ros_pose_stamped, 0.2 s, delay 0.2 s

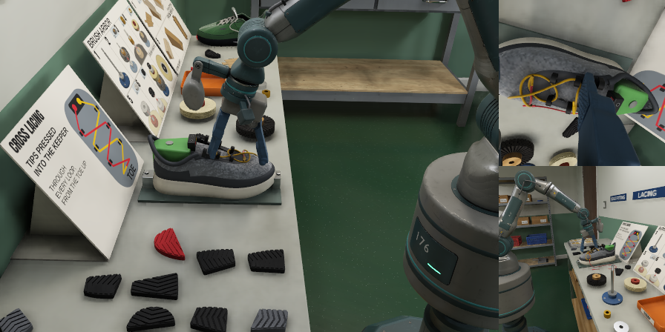R 602 -209 963, 30 -11 -95, 89 -32 32, 90. Base. Camera 849 650 1502, -29 -79 -54, -94 34 2
pose: {position: {x: 0.6016, y: -0.2092, z: 0.9628}, orientation: {x: 0.808, y: 0.567, z: 0.092, w: 0.131}}
gripper: {position: 0.0900}
base: {forward: 0.0000, left: 0.0000, turn_left: 0.000}

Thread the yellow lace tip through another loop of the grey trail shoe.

pose: {position: {x: 0.5984, y: -0.2159, z: 0.9625}, orientation: {x: 0.808, y: 0.567, z: 0.091, w: 0.130}}
